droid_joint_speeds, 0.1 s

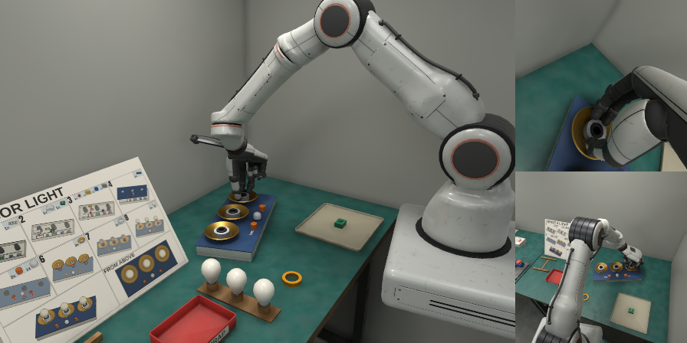R joints 10 45 90 -66 56 98, 675 -239 64, 0 0 -100, 6 -100 0, 31, tips 22 37 177, 34 90 178, 8 91 178, -14 59 85, -31 57 77. Torso joints 576. Base. Camera 151 775 594, 39 -84 -37, -91 -41 -1

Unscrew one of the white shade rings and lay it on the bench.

[0.31, -0.37, 0.70, -0.70, -1.65, -0.19, 0.88, 0.000, 0.000, 0.000, 0.000, 0.000, 0.000, 0.000, 0.000, 0.000, 0.000, 0.000, 0.000, 0.000, 0.000, 0.000, 0.000, 0.000, 0.000, 0.00]
